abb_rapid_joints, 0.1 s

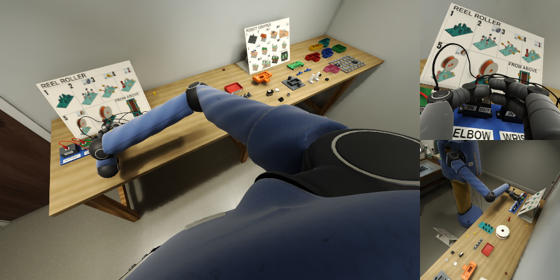R joints 67 6 -100 95 -63 -109 -118, 827 153 931, 99 -12 -10, -9 -97 22, 0, tips 0 -12 159, 15 7 159, -15 12 161. Torso joints 751. Base. Camera 120 -39 1555, 50 -29 -82, -50 -87 0
MoveAbsJ [66.8,6.3,-99.9,95.0,-63.1,-109.2,-117.9], vmax, fine, tool0;
g_MoveTo 0.0;
Set_thumb [0.0,-12.2,159.1];
Set_index [15.2,6.8,159.2];
Set_middle [-15.2,11.7,161.4];
Set_torso [750.6];
Set_base [0.0,0.0,0.0];

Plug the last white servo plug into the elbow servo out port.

MoveAbsJ [67.2,6.2,-100.5,94.5,-63.2,-108.7,-117.2], vmax, fine, tool0;
g_MoveTo 0.2;
Set_thumb [0.0,-8.2,156.6];
Set_index [15.2,6.4,159.1];
Set_middle [-15.2,5.6,158.6];
Set_base [0.0,0.1,0.0];
